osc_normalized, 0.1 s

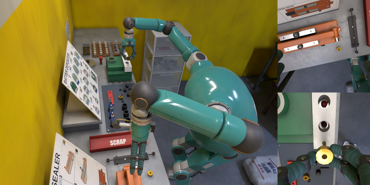R 520 -337 187, -1 0 -100, -94 -34 1, 18, tips 0 -18 146, 12 18 147, -12 15 146. L 394 464 301, 0 0 -100, 0 -100 0, 126, tips 0 75 145, 12 -74 147, -12 -74 147. Base. Camera 397 858 862, 2 -78 -63, -99 -8 7

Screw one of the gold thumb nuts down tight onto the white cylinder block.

[0.001, 0.002, -0.012, 0.000, 0.000, 0.000, 0.95, 0.000, 0.000, 0.000, 0.000, 0.000, 0.000, 0.000, 0.000, 0.000, 0.000, 0.000, 0.000, 0.000, 0.000, 0.000, -1.00, 0.000, 0.000, 0.000, 0.000, 0.000, 0.000, 0.000, 0.000, 0.000, 0.000, 0.000, 0.000]
